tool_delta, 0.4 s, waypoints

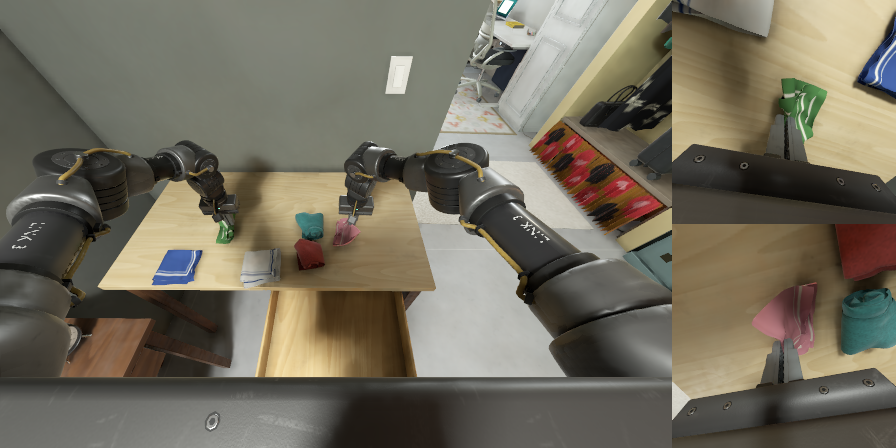R 60 640 511, -6 99 9, -100 -6 0, 3. L -388 641 512, -6 100 6, -99 -5 -13, 3. Base. Head 0 52. Camera 1503, 0 79 61, 100 0 0

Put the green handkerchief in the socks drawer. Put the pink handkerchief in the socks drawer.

R532499425501501500502 L537498420501499502502 B500500500
